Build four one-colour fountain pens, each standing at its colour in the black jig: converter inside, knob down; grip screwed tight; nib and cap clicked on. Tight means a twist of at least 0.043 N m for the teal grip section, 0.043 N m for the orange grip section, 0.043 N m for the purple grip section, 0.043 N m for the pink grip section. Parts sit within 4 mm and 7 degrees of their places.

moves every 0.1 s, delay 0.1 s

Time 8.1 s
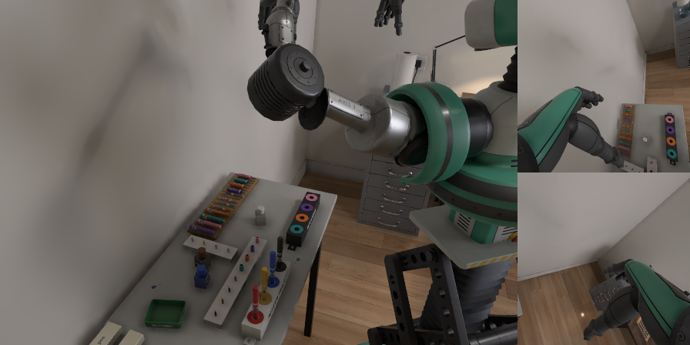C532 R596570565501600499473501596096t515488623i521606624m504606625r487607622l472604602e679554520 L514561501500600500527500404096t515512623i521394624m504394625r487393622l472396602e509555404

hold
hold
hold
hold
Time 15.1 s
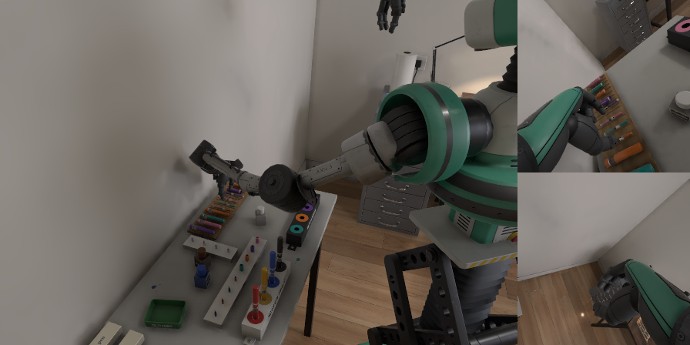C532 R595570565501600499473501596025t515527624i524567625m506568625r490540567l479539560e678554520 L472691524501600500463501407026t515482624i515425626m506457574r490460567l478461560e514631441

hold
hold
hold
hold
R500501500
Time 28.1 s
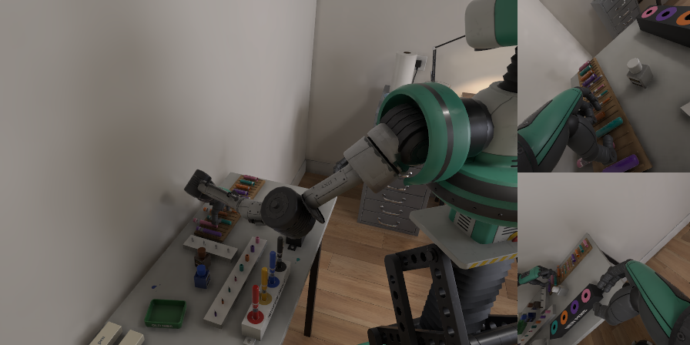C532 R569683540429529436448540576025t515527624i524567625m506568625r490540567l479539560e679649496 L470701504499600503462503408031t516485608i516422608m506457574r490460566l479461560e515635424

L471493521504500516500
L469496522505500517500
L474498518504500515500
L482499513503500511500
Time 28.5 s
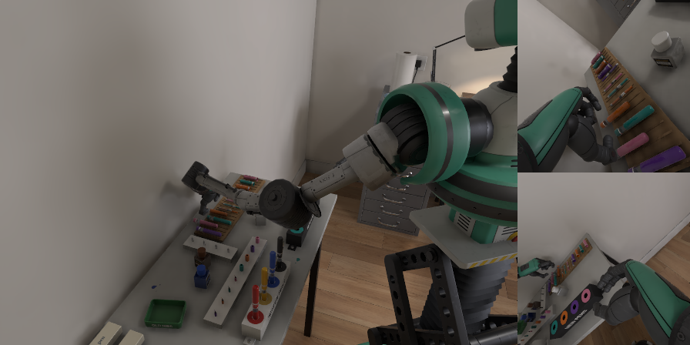C532 R569684540429529436448540576025t515527624i524567625m506568625r490540567l479539560e679649496 L458698513479597510461501408031t516485608i516422608m506457574r490460566l479461560e514633429

L491499507
hold
L500499500500500501500
hold
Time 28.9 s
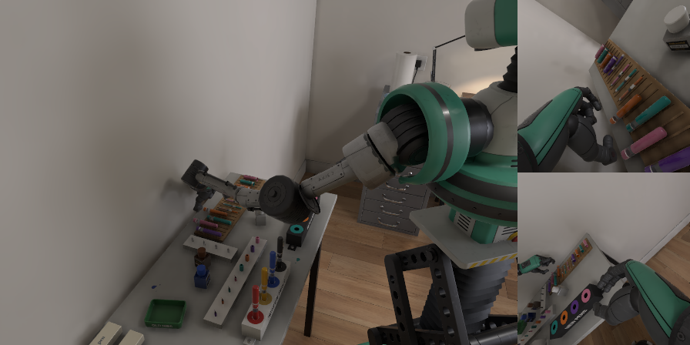C532 R569684540429529436448540576025t515527624i524567625m506568625r490540567l479539560e679649496 L454698516472595512461500408031t516485608i516422608m506457574r490460566l479461560e514633433

hold
Lt500498499i500502500
Lt501492499i501508500
Lt501489499i501511500
Lt501495499i501505499
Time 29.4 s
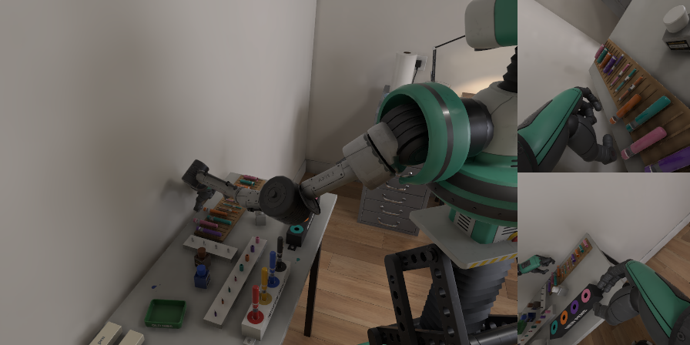C532 R569684540429529436448540576025t515527624i524567625m506568625r490540567l479539560e679649496 L454698516471595512461500408027t516482607i516424608m506457574r490460566l479461560e514633432

Li500505500
Lt500501500i500503500
hold
Lt500497500
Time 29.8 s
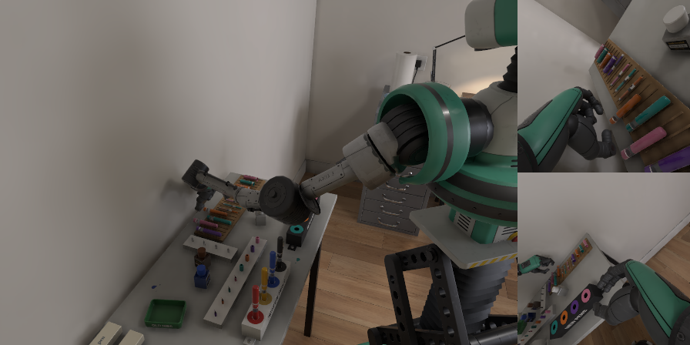C532 R569684540429529436448540576025t515527624i524567625m506568625r490540567l479539560e679649496 L454698515471595512461500408017t517477606i517432608m506457574r490460566l479461560e514633432

Lt500499500
Lt501496499i501505498m500500499r500500499l500500499
Lt500498500i500501500m500499500l501500500
Lt500497499i500503499m500499500
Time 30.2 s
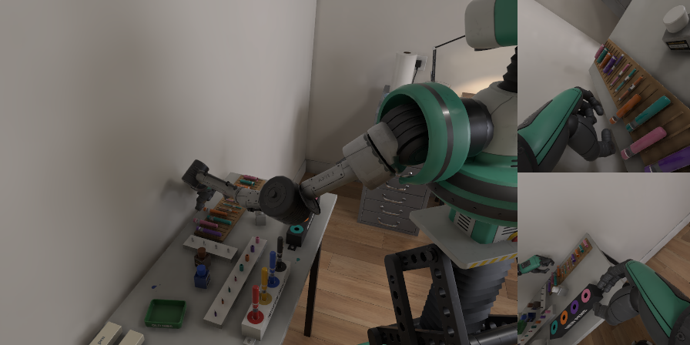C532 R569684540429529436448540576025t515527624i524567625m506568625r490540567l479539560e679649496 L454698515472595512461500408014t517475606i517434608m506457574r490460566l479461560e514633432

L500500500t500499501i499498501m500500501
Li500498500
L500502501
L500507504
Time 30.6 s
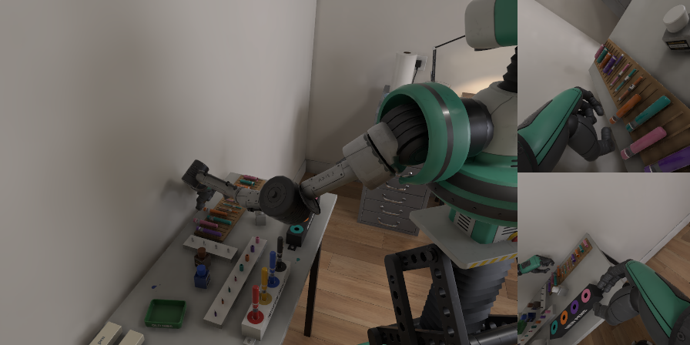C532 R569684540429529436448540576025t515527624i524567625m506568625r490540567l479539560e679649496 L454698516472595512461500408012t517472607i517434608m506457574r490460566l479461560e514633433

L500512506
L500516507
L499518506
L499517504
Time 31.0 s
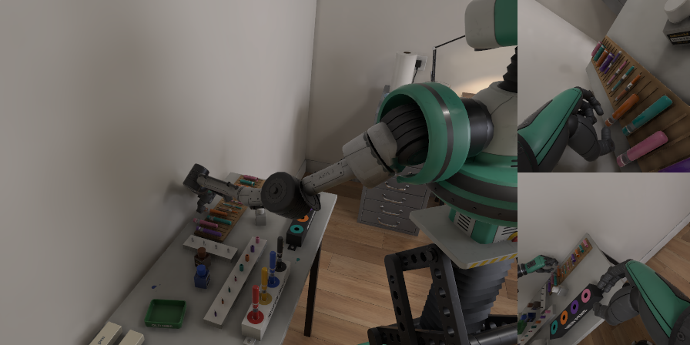C532 R569684540429529436448540576025t515527624i524567625m506568625r490540567l479539560e679649496 L454703518472595512461500408013t517472607i518433607m506457574r490460566l479461560e515633437

L500515502
L500513500
L500511500
L500508500
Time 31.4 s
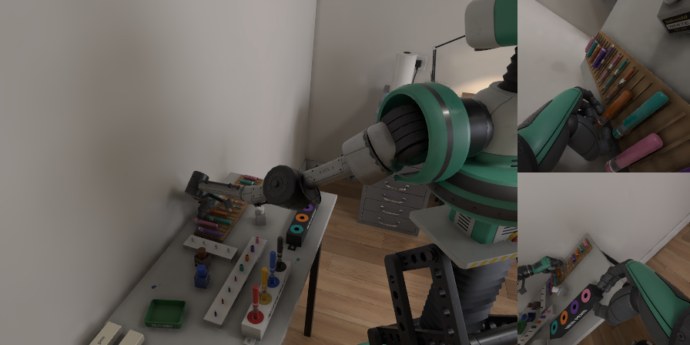C532 R569684540429529436448540576025t515527624i524567625m506568625r490540567l479539560e679649496 L454710519472595512461500408013t517472607i518433607m506457574r490460566l479461560e517633444

L500506500
L501506499500500500500
Li499500501
Li500500502
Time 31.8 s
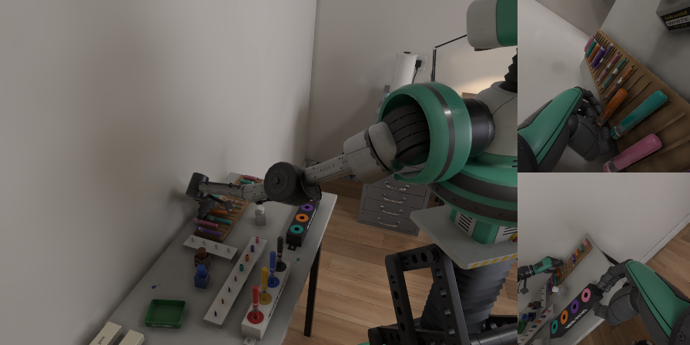C532 R569683540429529436448540576025t515527624i524567625m506568625r490540567l479539560e679649496 L454710519471595512461500408012t517472606i518434606m506457574r490460566l479461560e517632447

Li499500502
L500505499t501501501
L500503499
L500501499i499499503
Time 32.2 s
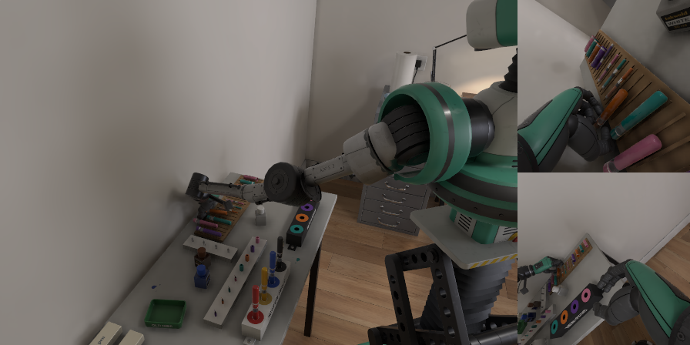C532 R569683540429529436448540576025t515527624i524567625m506568625r490540567l479539560e679649496 L454710519472595512461500408012t517472606i518435607m506457574r490460566l479461560e517632446

L500498499
L500495499t501501500i499498502
L501494498
Lt500500499i500499499
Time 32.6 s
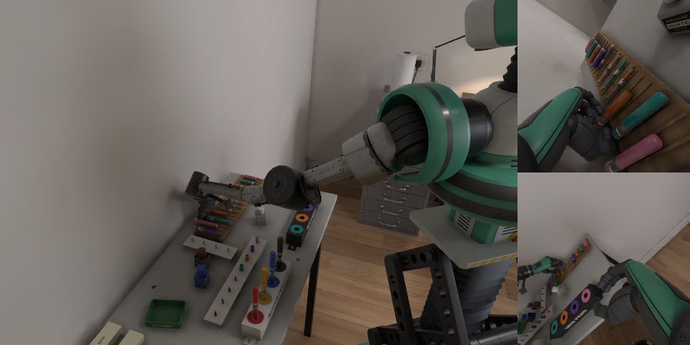C532 R569684540429529436448540576025t515527624i524567625m506568625r490540567l479539560e679649496 L454709519472595512461500408013t518473607i517433609m506457574r490460566l479461560e517633444

L501498499i500500499
Lt499499500i500501499
Li500501499
hold
Lt500498500i500503499
Lt501496500i501505500
hold
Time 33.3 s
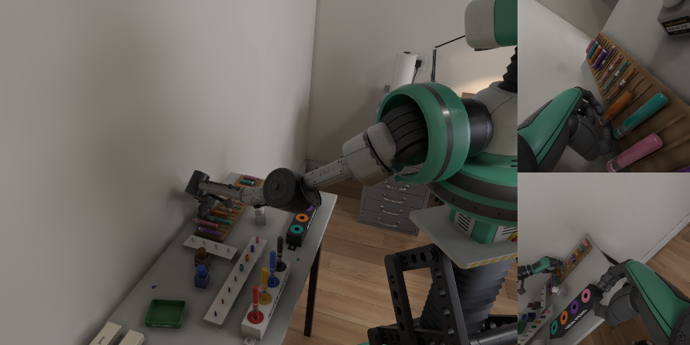C532 R569684540429529436448540576025t515527624i524567625m506568625r490540567l479539560e679649496 L455708518472595512461500408012t517472606i517434608m506457574r490460566l479461560e517633442

Lt500497500i500505500
Lt500498500i500505500
Lt500498500i501505500
Lt500498500i501505500
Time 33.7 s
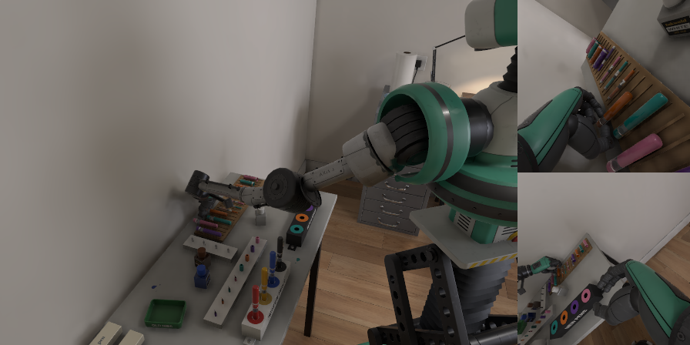C532 R569684540429529436448540576025t515527624i524567625m506568625r490540567l479539560e679649496 L455708518472595512461500408005t518468606i518440608m506457574r490460566l479461560e517633442

Lt500500499i500502499
Lt501496497i501505496m500500498r500500498l500500498
Lt501491495i501508494m500500497r500500497
Lt501490496i502509495m500500497l500500497
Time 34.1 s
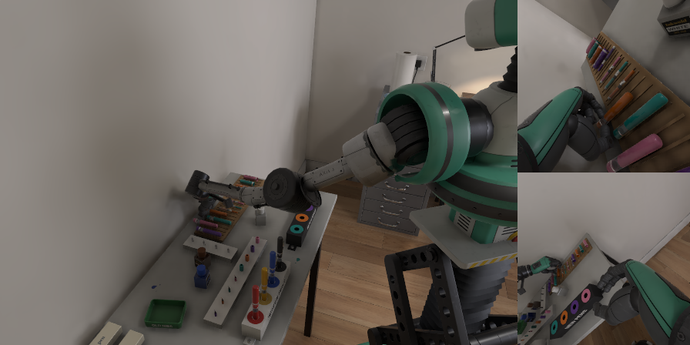C532 R569684540429529436448540576025t515527624i524567625m506568625r490540567l479539560e679649496 L455708519472595512461500408003t518468606i519443608m506457574r490460565l479461559e517633442

Lt501490496i502510496m500500497r500500497
Lm500500497r500500497l501500498
Li501510495m500500497l501499498
Lm500500497r500500497l500500498
